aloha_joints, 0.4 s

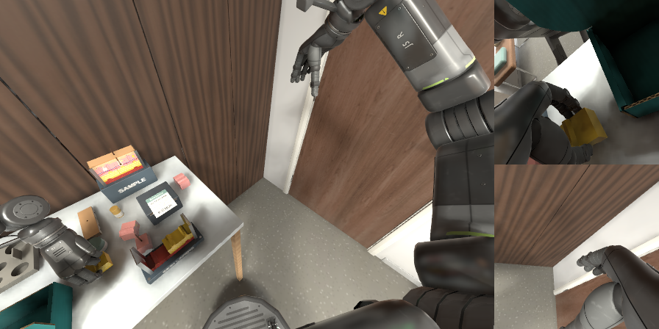R joints 108 49 -66 86 -104 98 -147, 524 -293 1283, 0 0 -100, 100 0 0, 96, tips 15 -12 123, 21 106 124, 4 106 125, -13 107 122, -28 104 102. L joints 93 73 -114 97 116 -82 -130, 327 383 891, 15 -1 -99, 82 56 12, 38, tips 15 -22 124, 23 -75 125, 5 -75 125, -10 -42 56, -22 -42 51. Torso joints 337. Base. Camera 80 -19 1435, 71 -18 -68, -24 -97 0
[1.620, 1.266, -1.995, 1.697, 2.023, -1.425, -2.273, 0.40, 0.015, -0.022, 0.124, 0.023, -0.075, 0.125, 0.005, -0.075, 0.125, -0.010, -0.042, 0.056, -0.022, -0.042, 0.051, 1.878, 0.855, -1.146, 1.503, -1.811, 1.705, -2.559, 1.00, 0.015, -0.012, 0.123, 0.021, 0.106, 0.124, 0.004, 0.106, 0.125, -0.013, 0.107, 0.122, -0.028, 0.104, 0.102, 0.337, 0.000, 0.000, 0.000]

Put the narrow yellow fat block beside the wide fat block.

[1.789, 1.266, -1.929, 1.865, 2.095, -1.548, -2.055, 0.24, 0.018, -0.057, 0.111, 0.022, -0.055, 0.120, 0.005, -0.056, 0.118, -0.010, -0.044, 0.055, -0.021, -0.041, 0.051, 1.878, 0.854, -1.143, 1.501, -1.812, 1.707, -2.560, 1.00, 0.015, -0.012, 0.123, 0.021, 0.106, 0.124, 0.004, 0.106, 0.125, -0.013, 0.107, 0.122, -0.028, 0.104, 0.102, 0.337, 0.000, 0.000, 0.000]
